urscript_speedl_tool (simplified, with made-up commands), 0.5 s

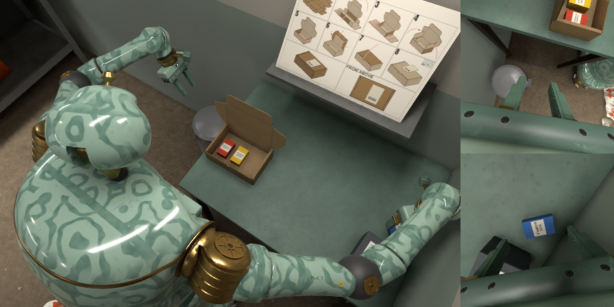R 450 962 233, -1 100 -1, 100 1 9, 100. L -230 894 732, 34 91 -22, -55 0 -83, 40. Base. Camera 1669, -7 89 45, 100 8 0

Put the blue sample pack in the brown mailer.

right: speedl(in_tool([-0.002, 0.004, 0.057, 0.00, 0.00, 0.00]), a=5)
right: rq_move(24)
left: speedl(in_tool([0.000, 0.000, 0.000, 0.00, 0.00, 0.00]), a=5)
left: rq_move(163)
set_base([0.000, 0.000, 0.000])
